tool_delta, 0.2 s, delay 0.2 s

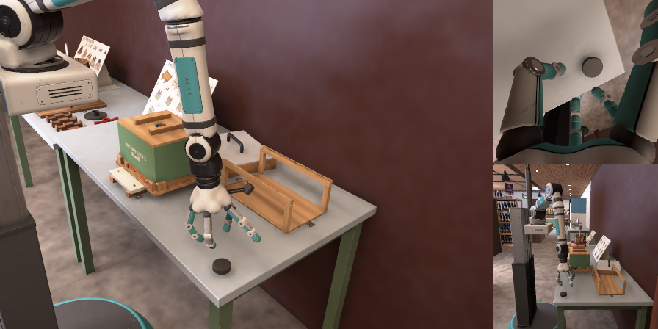R -44 634 825, 14 99 -4, -68 7 -73, 60, tips 0 -38 146, 112 -37 129, 22 31 146, -22 30 146, -113 -37 129. Base. Camera 718, 3 46 89, 100 -6 0

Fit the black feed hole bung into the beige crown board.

R540522538492486512501t500500500i500500501m500500500r500500500l500500500 B500500500
